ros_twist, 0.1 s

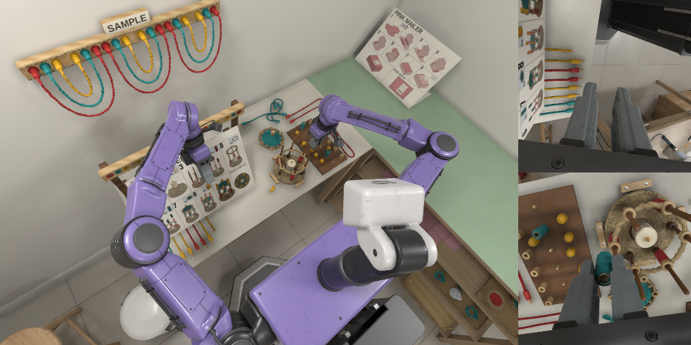R 412 -373 204, 1 -1 -100, 3 100 -1, 17. L 470 67 312, -50 2 -87, -87 2 50, 19. Base. Camera 122 215 1096, 31 -33 -89, -59 -80 9

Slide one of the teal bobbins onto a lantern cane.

right_twist: {linear: {x: 0.052, y: 0.221, z: 0.051}, angular: {x: 0.00, y: 0.00, z: 0.00}}
right_gripper: {position: 0.012}
left_twist: {linear: {x: 0.000, y: 0.000, z: 0.000}, angular: {x: 0.00, y: 0.00, z: 0.00}}
left_gripper: {position: 0.019}
cmd_vel: {linear: {x: 0.000, y: 0.000}, angular: {z: 0.00}}
